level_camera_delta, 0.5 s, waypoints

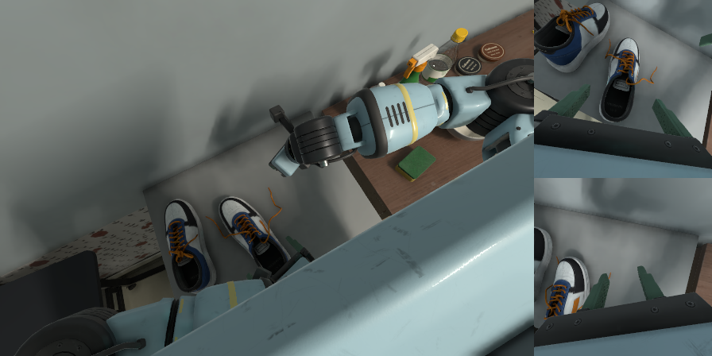R -30 586 266, -36 89 28, 62 0 78, 51. L -57 596 16, -41 77 48, 74 -2 67, 110. Base. Camera 744, -11 94 33, 99 11 0

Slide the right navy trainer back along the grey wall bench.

R559449505499491497509 L500500500500500500500 B500500500
